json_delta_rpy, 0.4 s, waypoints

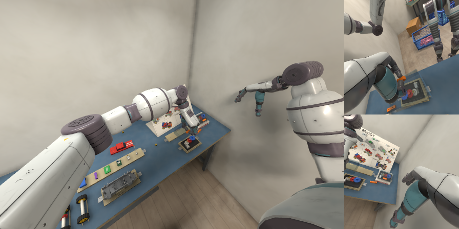R 522 -602 332, 0 0 -100, 100 0 0, 119, tips 21 -14 152, 30 130 154, 6 130 155. L 591 -290 161, 7 -4 -100, 90 44 4, 0, tips 24 -43 133, 27 -72 135, 8 -55 79. Base. Camera 163 -29 708, 73 -25 -64, -33 -94 0

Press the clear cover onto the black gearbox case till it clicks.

{"right": {"position": {"x": 0.0, "y": 0.3, "z": 0.3}, "rotation": {"roll": 0.1, "pitch": -0.1, "yaw": 0.0}}, "left": {"position": {"x": -7.8, "y": -41.0, "z": -59.5}, "rotation": {"roll": 0.0, "pitch": -0.4, "yaw": -5.9}, "thumb": {"thumb_x": 0.9, "thumb_y": -3.9, "thumb_z": -2.0}, "index": {"index_x": 0.8, "index_y": 4.7, "index_z": -2.3}, "middle": {"middle_x": 0.0, "middle_y": 0.0, "middle_z": -0.1}}, "base": {"forward": -0.1, "left": 0.1, "turn_left": 0.0}}
